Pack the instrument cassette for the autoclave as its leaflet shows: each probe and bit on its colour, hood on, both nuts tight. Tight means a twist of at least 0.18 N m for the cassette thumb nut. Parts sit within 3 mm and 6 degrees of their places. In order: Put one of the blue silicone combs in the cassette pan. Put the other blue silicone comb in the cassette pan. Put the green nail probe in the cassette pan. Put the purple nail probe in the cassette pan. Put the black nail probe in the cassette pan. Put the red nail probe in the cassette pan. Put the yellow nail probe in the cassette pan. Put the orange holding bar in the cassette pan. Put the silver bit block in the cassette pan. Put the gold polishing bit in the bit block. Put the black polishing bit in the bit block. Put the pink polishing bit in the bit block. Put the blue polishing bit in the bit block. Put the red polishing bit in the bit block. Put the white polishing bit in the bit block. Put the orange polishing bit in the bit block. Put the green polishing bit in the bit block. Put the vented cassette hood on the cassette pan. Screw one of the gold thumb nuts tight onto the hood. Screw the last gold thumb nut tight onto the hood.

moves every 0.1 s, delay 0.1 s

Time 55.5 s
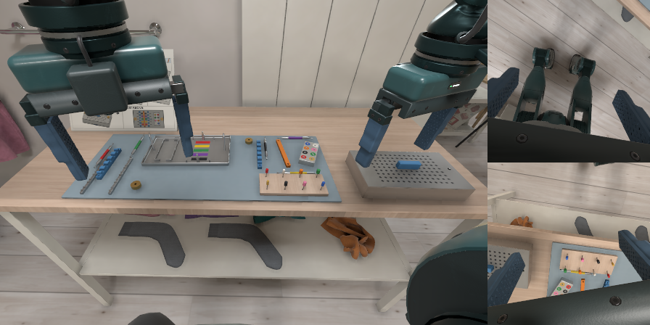C539 R554558321500600500407500464110e616513280 L465548306500600499593500536110e400504269

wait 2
R501501501500503500500
R503502502500507501500
R505503504500512501500
R507505506500517501500
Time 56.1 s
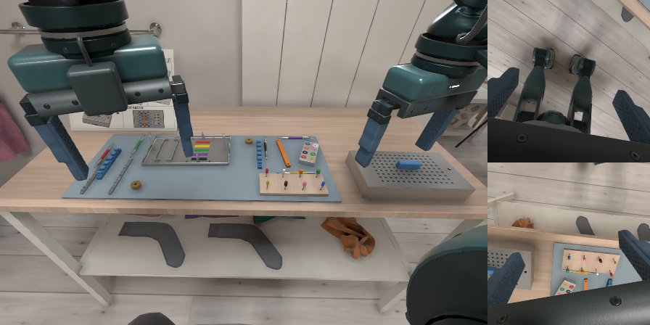C539 R555558322500600500404500471110e617514280 L465548306500600499593500536110e400504269

R508507507500521502500
R509509508500524502500e506515499
R509510509500528502500e506517500
R510512510500531502500e505517500
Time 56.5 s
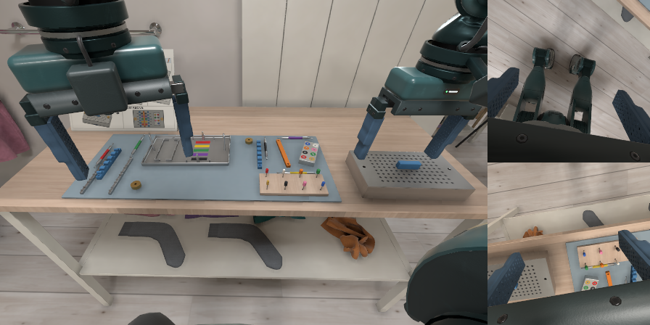C539 R559561325497600500400497505110e619520279 L465548306500600499593500536110e400504269

R510514510499533502500e504516501
R508516510498535502500e504518503
R507517510498536502500e502519505
R506518511497536501500e502522507
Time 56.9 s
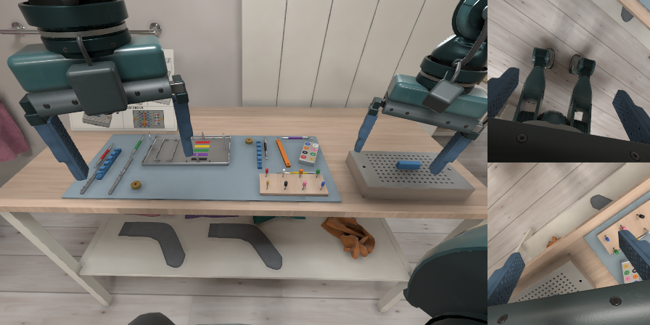C539 R562568330494600501416495553110e621528280 L465548306500600499593500536110e400504269

R504519511497536501500e500521509
R502520510497536500500e500518508
R500519510497535500500e499517509
R499519510498534499500e498516511
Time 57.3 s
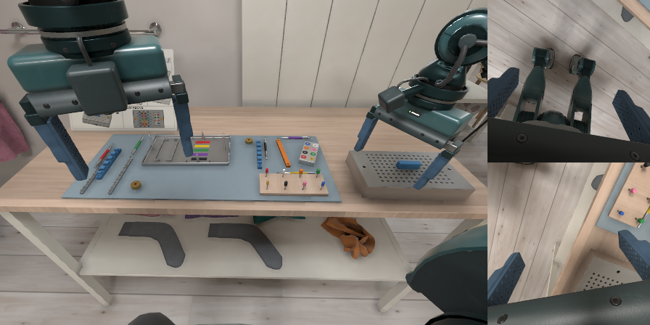C539 R564576334493600500456497590110e621536284 L465548306500600499593500536110e400504269

R497518510498532498500
R496516510498530498500
R496515509498527498500
R496513508499524498500
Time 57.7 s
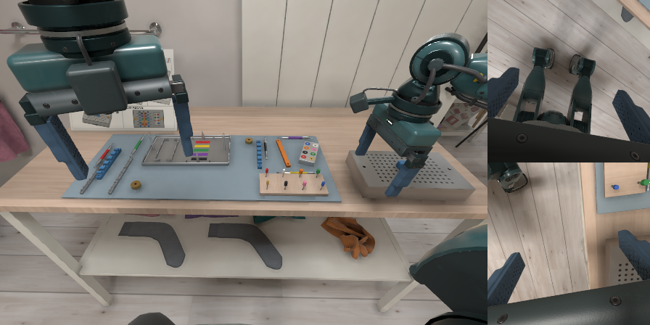C539 R563584339495600499502501600110e619543289 L465548306500600499593500536110e400504269

R496511507500521498500e496505509 Le500500500
R496509506500518498500e496502508
R496506506501515498500e497503507
R497506504500511498500e498503506
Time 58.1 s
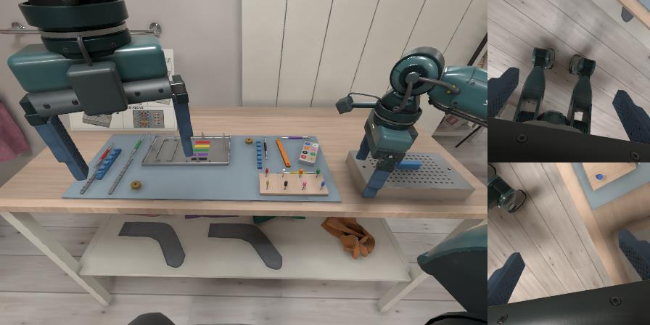C539 R561588342498600500532501595110e617545293 L465548306500600499593500536110e400504269

R498504503500508499500
hold
R500501500500501500500
hold
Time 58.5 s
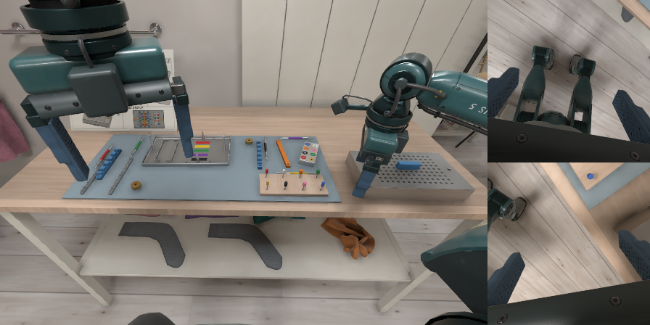C539 R560590343500600500541500591110e616546294 L465549306500600499593500536110e400504269

hold
hold
B504503499
B511508498
B519514496
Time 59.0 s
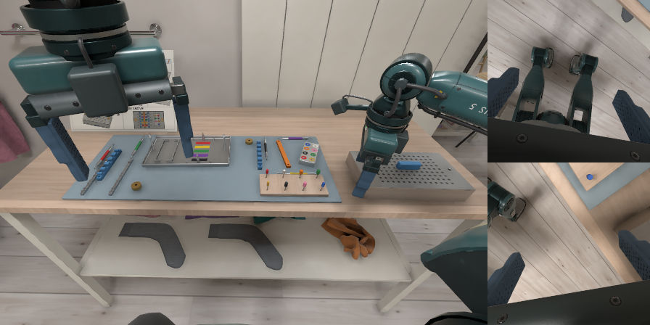C539 R560590343499600500541500591110e616546294 L465548306500600499593500536110e399504269

B526519495
B533523494
B538526492
B542530491
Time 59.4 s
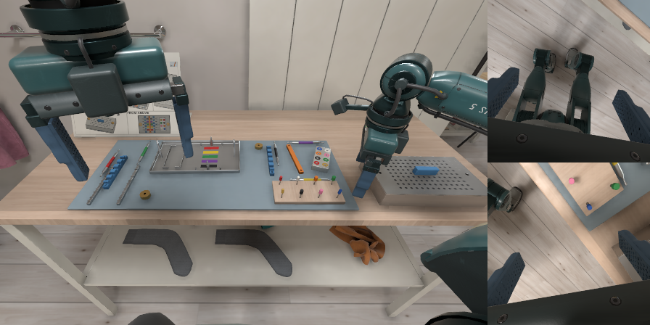C539 R560590343500600500541500591110e616546294 L465548306500600499593500536110e400504269

B546533491
B549534490
B550535490
B550535490
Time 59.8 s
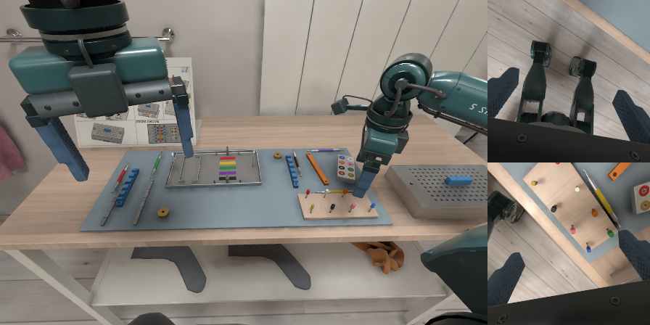C539 R560590343500600500541500591110e617546294 L465549306500600499593500536110e400504268

B549535490
B548534490
B545532491
B541529492
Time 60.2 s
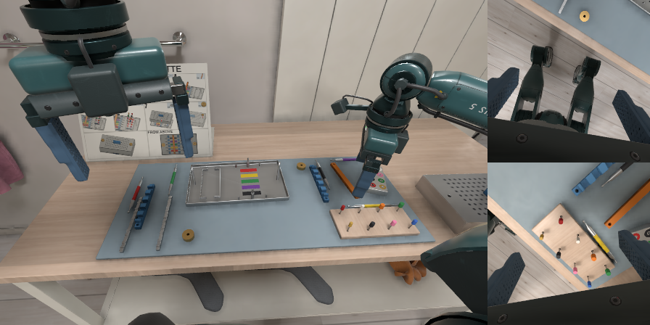C539 R560590343500600500541500591110e617546294 L465549306500600499593500536110e400504268

B536525493
B530521494
B523517495
B516511497
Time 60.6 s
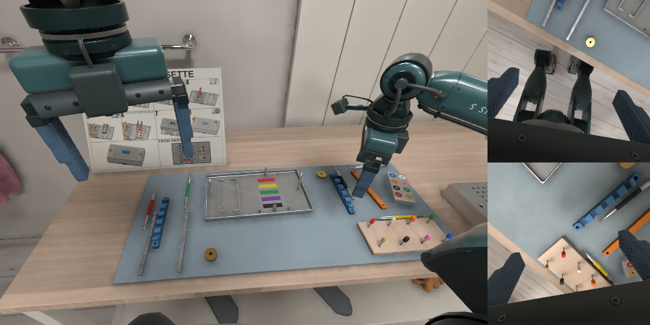C540 R560590343500600500541500591110e617546294 L465549306500600499593500536110e400504268

B509506498
hold
hold
hold
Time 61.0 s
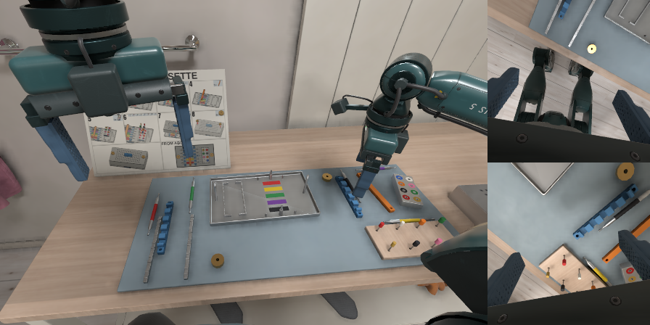C539 R560590343500600500541500591110e616546294 L465548306500600499593500536110e400504269

hold
hold
R506501505500482500460
R513503511500464500460
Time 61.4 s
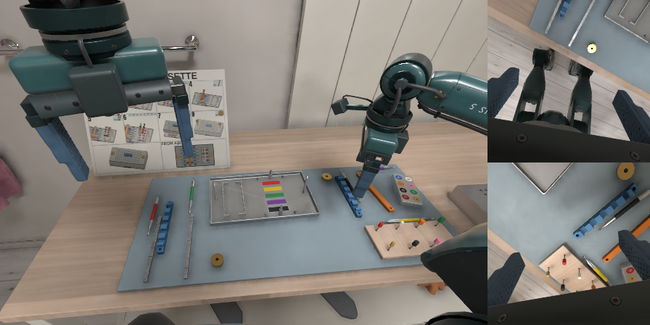C539 R561590344500600500531500595105e617546294 L465549306500600499593500536110e400504269

R514506512500456500460
R512509511500453500460
R510511509501452500460
R508512507501452500460
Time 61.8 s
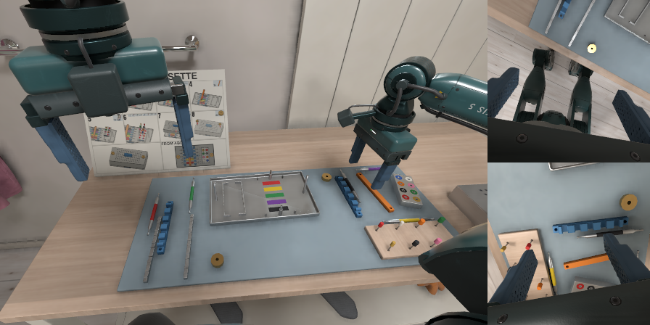C539 R566594348500600500463500593069e617546293 L465549306500600499593500536110e400504269

R506514504500452500460
R504515503500452500466
R503516503501452500500
R502517503501453500500
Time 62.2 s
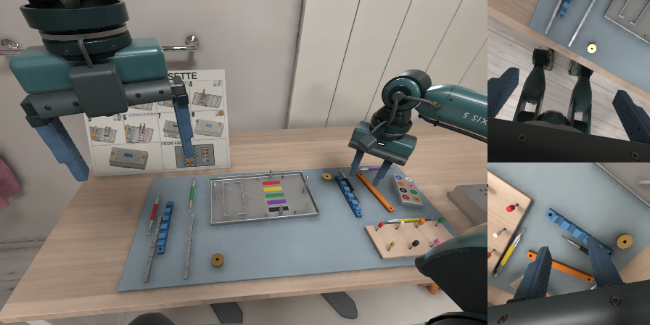C539 R568600350500600500411500545033e617546293 L465549306500600499593500536110e400504269

R502519501500455499500
R501518501500461499500
R500511500500477500500
R500504500
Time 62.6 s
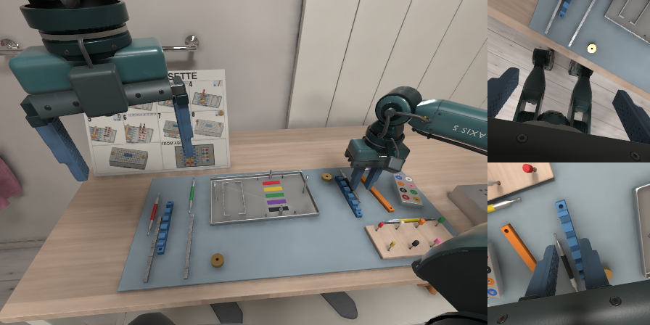C539 R569607350500600499400500492026e617548293 L465549306500600499593500536110e400504269

hold
hold
R500492496500500500519
R501483492
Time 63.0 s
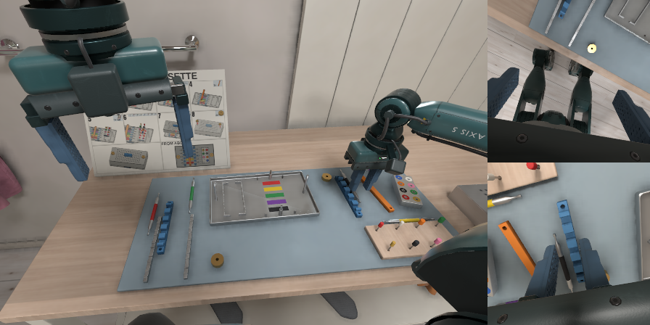C539 R569606350500600499400500492028e617547293 L465549306500600499593500536110e400504268

R501477488
R501475485
R501480487
R501486490
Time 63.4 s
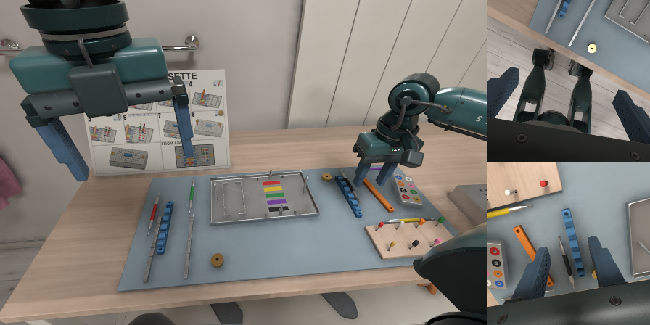C539 R569597344500600500400500492045e619542288 L465549306500600499593500536110e400504269

R500493495
R500498498
hold
hold
R500511505500500500481
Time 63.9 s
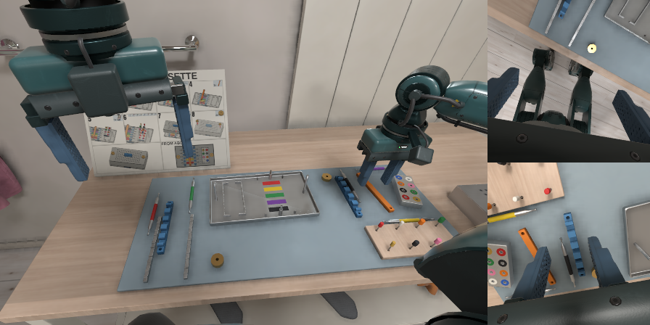C539 R569595343500600500400500492045e620542287 L465549306500600499593500536110e400504269

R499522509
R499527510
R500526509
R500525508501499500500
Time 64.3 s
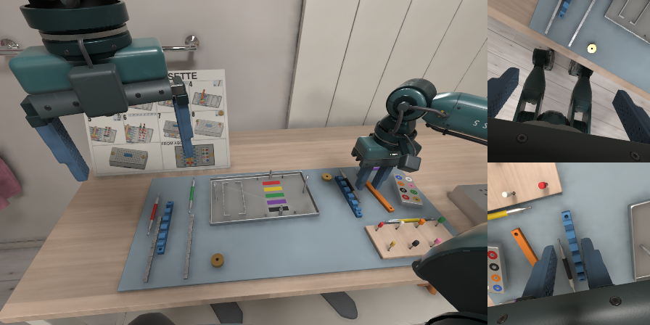C539 R569604346500600499400500492026e618545290 L465549306500600499593500536110e400504269

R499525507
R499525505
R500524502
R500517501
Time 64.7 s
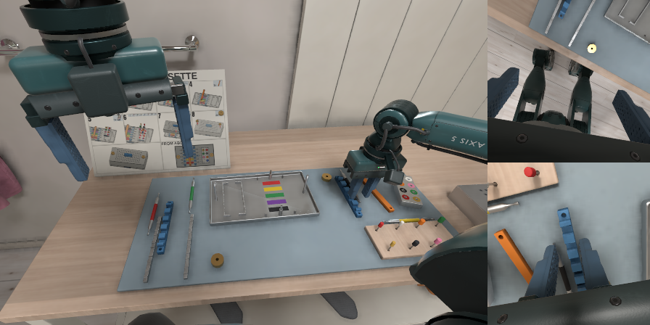C539 R569615349500600500400500491026e617548293 L465549306500600499593500536110e400504269

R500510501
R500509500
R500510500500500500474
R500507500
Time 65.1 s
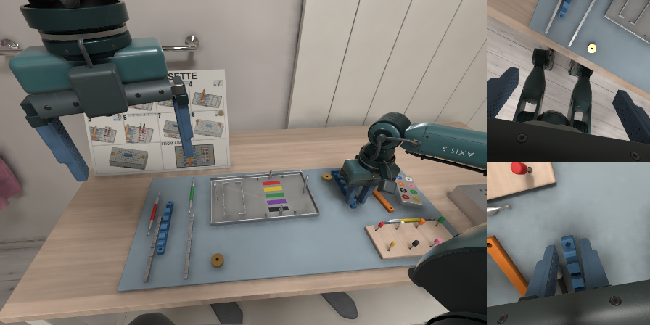C539 R569620349500600500400500491026e617550293 L465549306500600499593500536110e400504269

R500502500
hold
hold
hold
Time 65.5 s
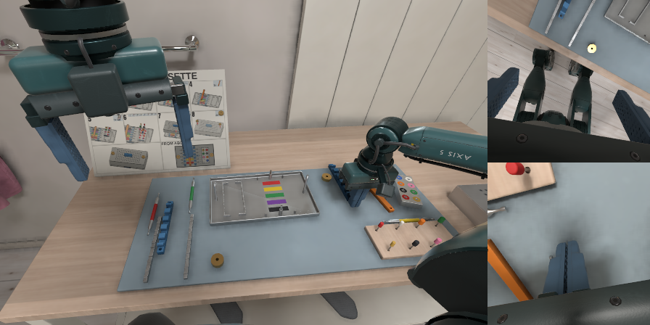C539 R569622349500600500400500491000e617550293 L465549306500600499593500536110e400504269

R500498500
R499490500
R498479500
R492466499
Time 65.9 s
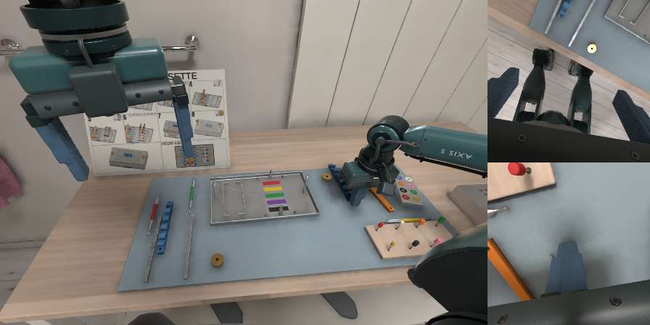C539 R569618349500600500400500491000e617549293 L465549306500600499593500536110e400504269

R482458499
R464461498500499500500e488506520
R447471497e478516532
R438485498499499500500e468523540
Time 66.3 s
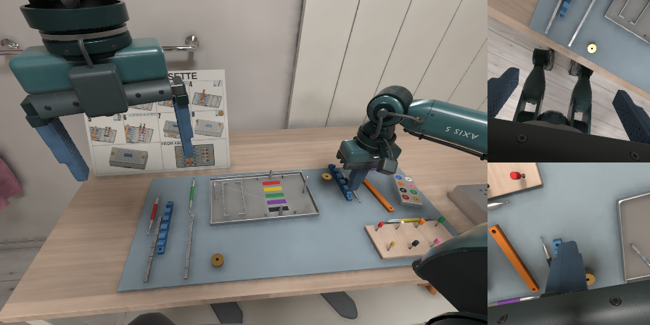C539 R557602348500600501400500490000e612552301 L465548306500600499593500536110e400504269

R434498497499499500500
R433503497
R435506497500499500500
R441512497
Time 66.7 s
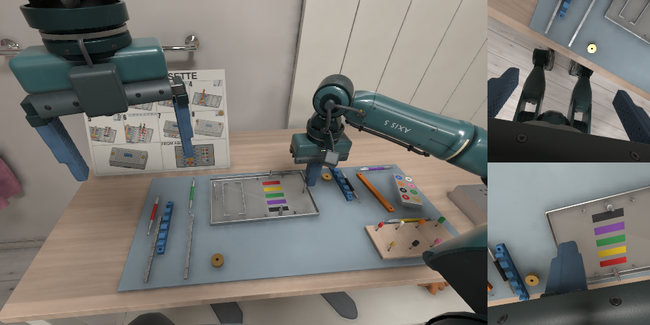C539 R529600347500600500401500489000e592562318 L465548306500600499593500536110e400504269

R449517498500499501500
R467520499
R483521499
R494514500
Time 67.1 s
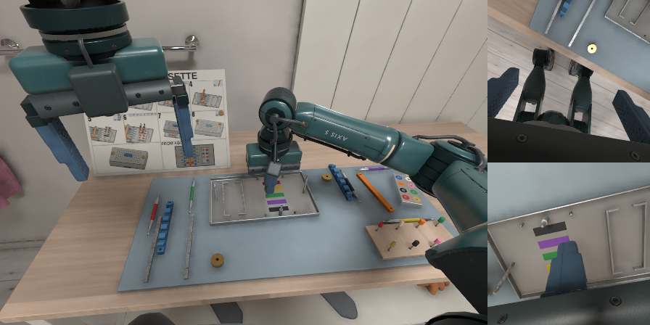C539 R510608346500600500401500488000e580568323 L465549306500600499593500536110e400504269

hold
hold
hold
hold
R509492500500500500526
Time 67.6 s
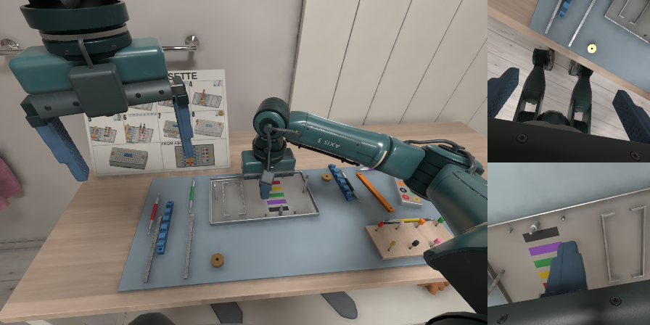C539 R509610346500600500401500488000e580568323 L465549306500600499593500536110e400504269

R520485500
R536485500
R550491501500501500500
R560497501
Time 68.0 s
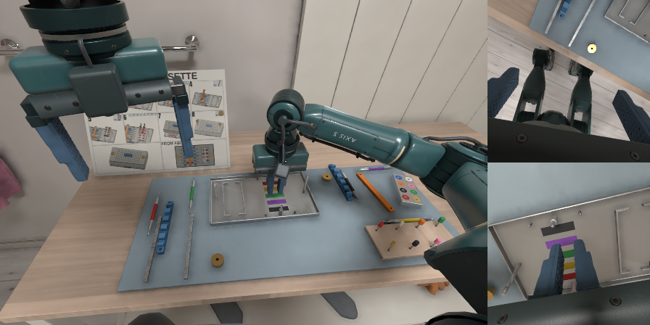C539 R521605346500600500401500488023e592563317 L465549306500600499593500536110e400504269

R564500501500501500500
R564501501
R563503501500501499500
R559506501
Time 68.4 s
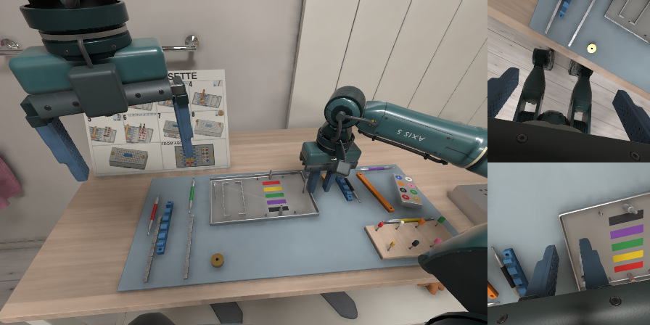C539 R548605347500600500401500490026e611553301 L465549306500600499593500536110e400504269

R552510501500501500500
R537514500
R521515500
R509510501
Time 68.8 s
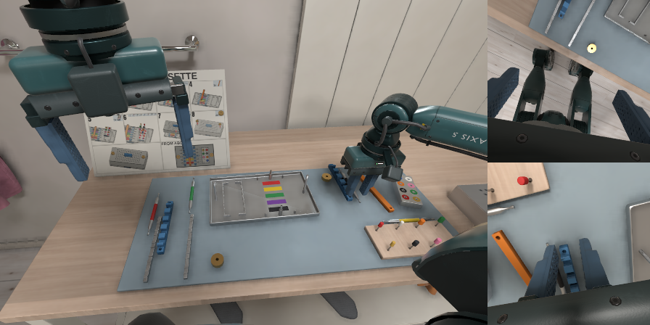C539 R568610347499600500400499491026e618546291 L465548306500600499593500536110e400504269

hold
R500500500
hold
R499500502500500500495
R498502511
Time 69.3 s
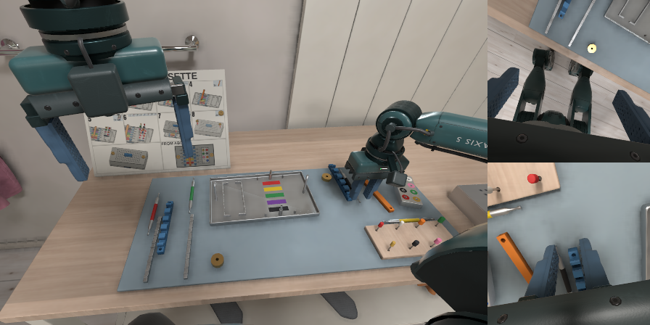C539 R569612347500600500400500491026e618546291 L465549306500600499593500536110e400504269

R497504521
R496506524
R497506523
R498505521
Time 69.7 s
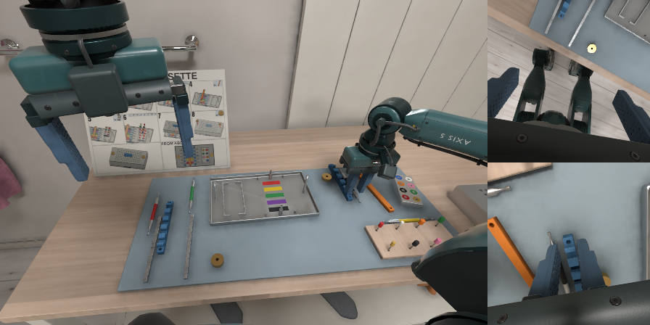C539 R568614356500600500400500491021e614552298 L465549306500600499593500536110e400504269

R497505519
R498505516
R498505512
R499505508
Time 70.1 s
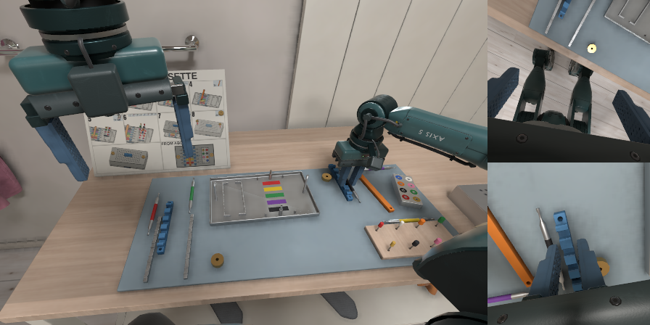C539 R567616364500600500400500491021e610556302 L465549306500600499593500536110e400504269

R500506505
R500506503
R500507501
R500509500
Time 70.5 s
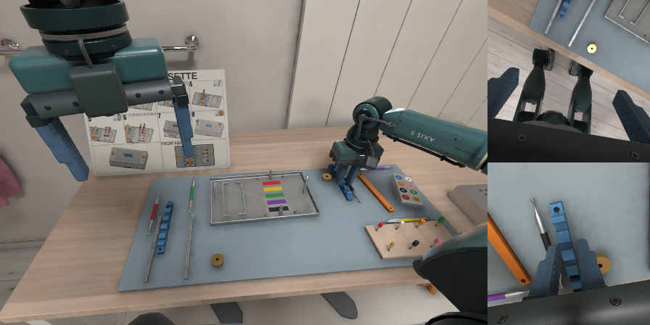C539 R567618366500600500400500491021e609558303 L465549306500600499593500536110e400504269

R500510499
R500506499
R500502500
hold
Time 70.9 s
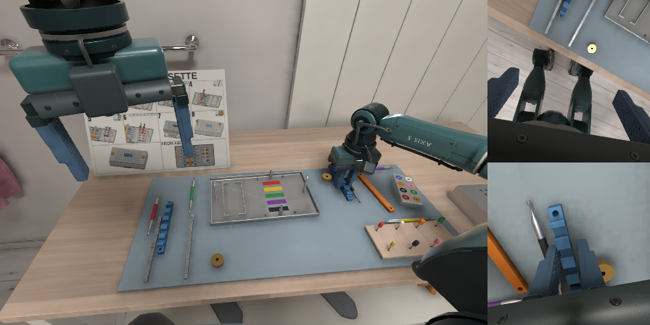C539 R567622366500600500400500491021e609558303 L465549306500600499593500536110e400504269

R500500500500500500479
hold
hold
hold
hold
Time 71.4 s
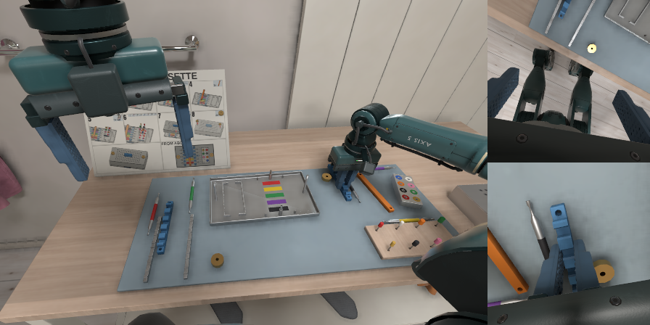C539 R567622365500600500400500491013e609558303 L465549306500600499593500536110e400504269

hold
R500491500
R499480500
R497468500
R493460498
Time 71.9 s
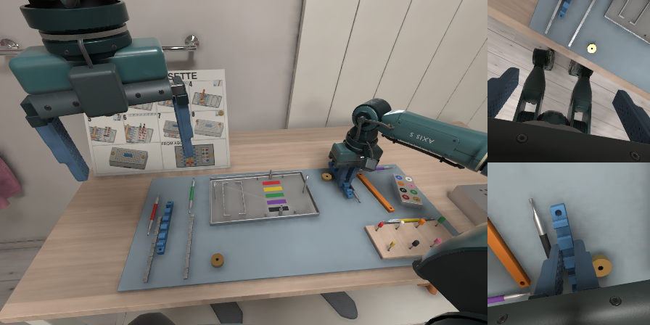C539 R566616365500600500400500491013e609556303 L465549306500600499593500536110e400504269

R480459494
R465466490499499500500
R452481487
R444495484e478509521
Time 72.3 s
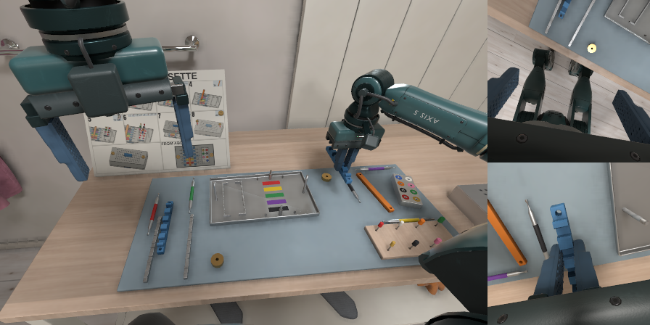C539 R555600362500600500401500490013e604557309 L465548306500600499593500536110e400504269

R441502483500499500500e473511523
R441503484e470512523
R441504484500499500500
R442504484e463507523
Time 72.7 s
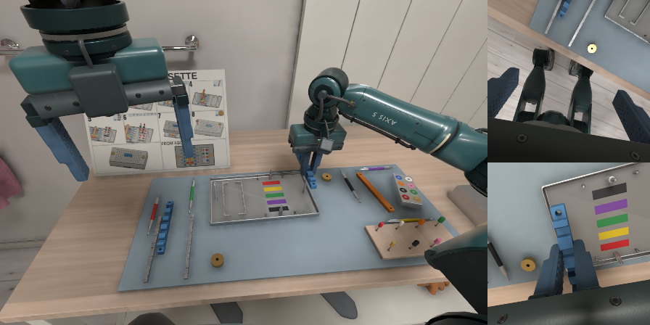C539 R530600355500600500401500489013e591562319 L465549306500600499593500536110e400504269

R450511486e468503518
R461518489
R476522493
R490521497500499501500
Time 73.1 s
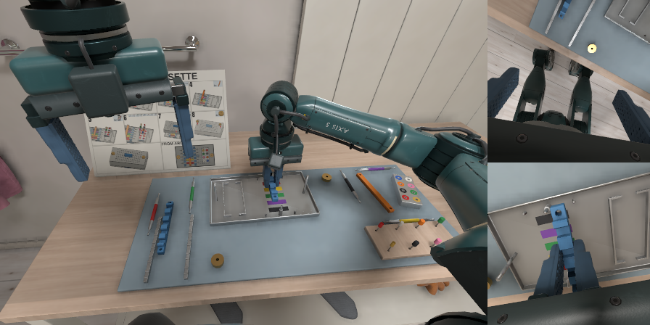C539 R510607349501600500401501488013e579565325 L465549306500600499593500536110e400504269

R498512499
R500504500
hold
hold
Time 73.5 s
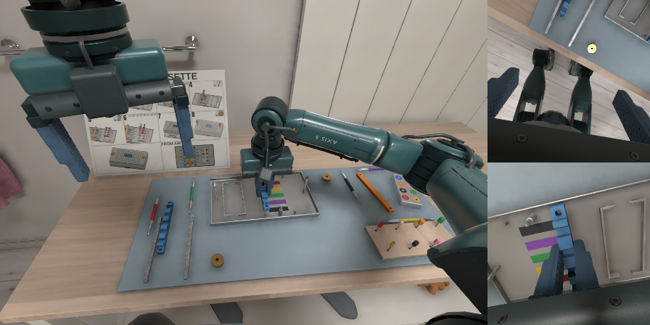C539 R508611349500600500401500488013e579566324 L465549306500600499593500536110e400504269

R501511504
R502521508
R501519506
R500511502
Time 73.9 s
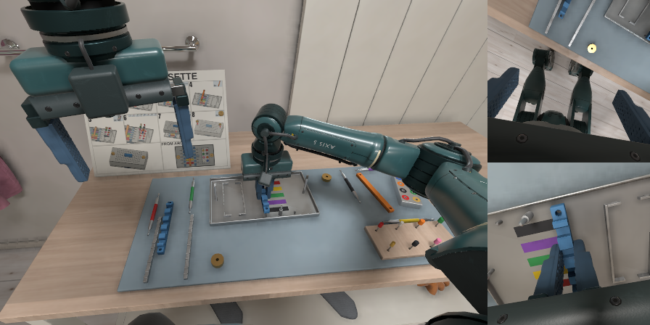C539 R509617351500600500401500488013e579568323 L465549306500600499593500536110e400504269

R500510500
R500512500
R500508500
hold
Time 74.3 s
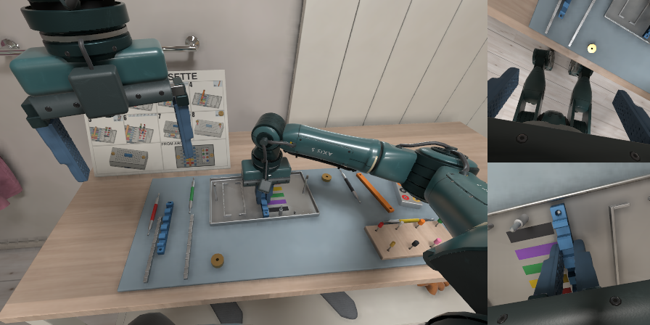C539 R509621351500600500401500488013e579569323 L465549306500600499593500536110e400504269

hold
R500503500500500500510 L491495495500498500500
R500501500500501500506 L479492488500496500500
R500494500 L464500480500492500500
R499485500501502500507 L453511474500489500500
